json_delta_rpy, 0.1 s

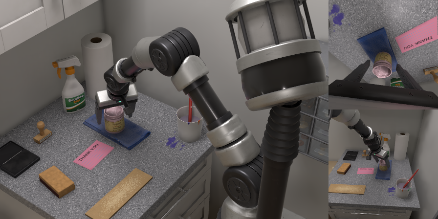R 640 -185 977, 36 -25 -90, 56 83 0, 98. Camera -378 891 2149, 47 -63 -61, -81 -59 -1

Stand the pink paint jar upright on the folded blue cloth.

{"arm": {"position": {"x": -9.6, "y": 6.4, "z": 18.5}}}
